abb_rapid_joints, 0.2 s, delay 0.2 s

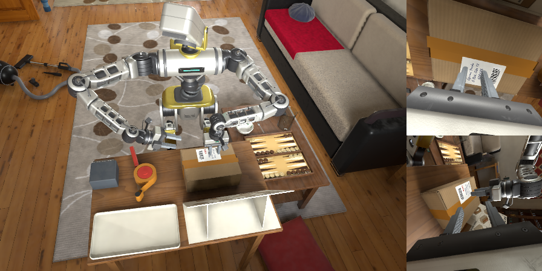R joints 100 61 -127 115 -13 35 -13, 359 -94 227, -5 90 -43, -2 42 91, 50. L joints 75 33 -90 114 75 -87 84, 367 87 142, 1 0 -100, 6 -100 0, 31. Torso joints 443. Base. Camera 1159 -113 1215, -64 11 -76, 13 99 4
T_ROB_R: MoveAbsJ [100.1,61.5,-127.4,115.3,-13.2,35.0,-12.8], vmax, fine, tool0;
T_ROB_R: g_MoveTo 50.4;
T_ROB_L: MoveAbsJ [75.1,33.2,-90.3,113.7,74.9,-87.1,84.0], vmax, fine, tool0;
T_ROB_L: g_MoveTo 30.6;
Set_torso [443.1];
Set_base [0.0,0.0,0.0];

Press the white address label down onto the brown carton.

T_ROB_R: MoveAbsJ [100.0,61.5,-127.3,115.3,-13.2,34.9,-13.0], vmax, fine, tool0;
T_ROB_L: MoveAbsJ [77.9,49.7,-90.4,119.9,78.3,-85.7,73.9], vmax, fine, tool0;
T_ROB_L: g_MoveTo 45.6;
Set_base [0.0,0.1,0.0];
